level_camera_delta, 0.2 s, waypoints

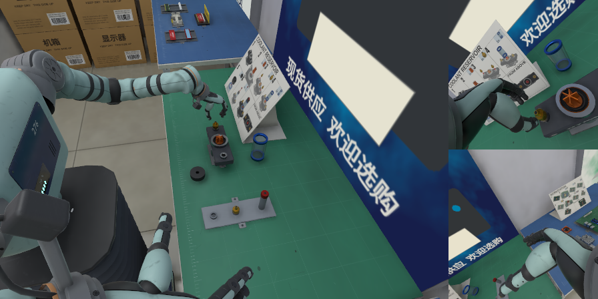R -13 272 109, 27 48 83, 82 33 -46, 81, tips 13 -10 103, 18 89 104, 3 90 105. L -14 665 780, 0 100 0, -90 0 -44, 37, tips 13 -14 104, 20 -64 105, 5 -64 105. Base. Camera 801, 2 74 67, 100 -3 0

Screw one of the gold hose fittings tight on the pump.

R500500500500500500500 L500519501500500500501t500500500i500499500m500500500 B500500500
